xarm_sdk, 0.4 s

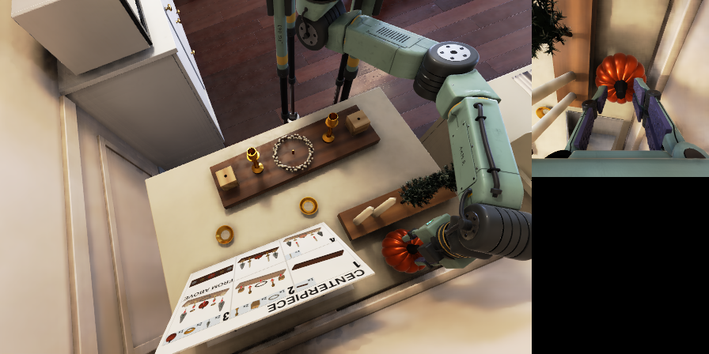R 808 277 122, 0 0 -100, 76 65 0, 42. Base. Camera 906 7 754, -34 -16 -93, -15 98 -12
arm.set_servo_cartesian([808.4, 277.1, 122.0, -180.0, -0.1, 130.6])
arm.set_gripper_position(295)
base.move(0.0, 0.0, 0.0)

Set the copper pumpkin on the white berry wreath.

arm.set_servo_cartesian([808.3, 277.1, 111.8, -180.0, 0.0, 130.6])
base.move(0.0, -0.2, 0.0)
